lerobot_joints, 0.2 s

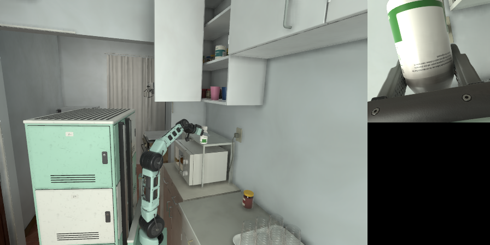R joints -34 -4 16 72 -30 50 31, 595 220 542, 83 41 -37, -44 90 1, 53. Torso joints 662. Camera 317 -1113 860, 8 98 -17, 100 -8 2
{"j1.pos": -34.4, "j2.pos": -4.1, "j3.pos": 16.5, "j4.pos": 72.1, "j5.pos": -29.6, "j6.pos": 50.2, "j7.pos": 31.2, "grip.pos": 49, "t1.pos": 661.6}

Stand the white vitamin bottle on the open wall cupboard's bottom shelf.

{"j1.pos": -34.8, "j2.pos": -4.3, "j3.pos": 16.2, "j4.pos": 72.8, "j5.pos": -29.9, "j6.pos": 49.7, "j7.pos": 31.6, "grip.pos": 44, "t1.pos": 686.5}
